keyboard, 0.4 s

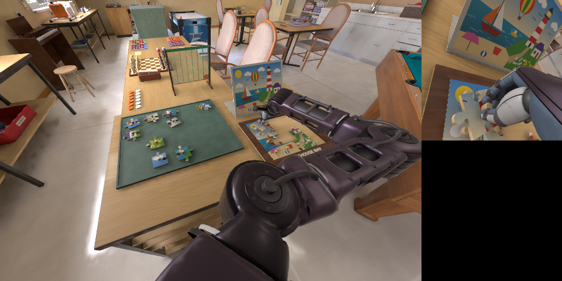R 245 437 511, 0 100 0, 21 0 98, 5, tips 12 31 105, 20 49 106, 6 48 105, -8 35 51, -17 34 47. Base. Head -60 48. Camera 511, 0 74 67, 100 0 0

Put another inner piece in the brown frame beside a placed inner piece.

> d105 f3 w21 e12 x5
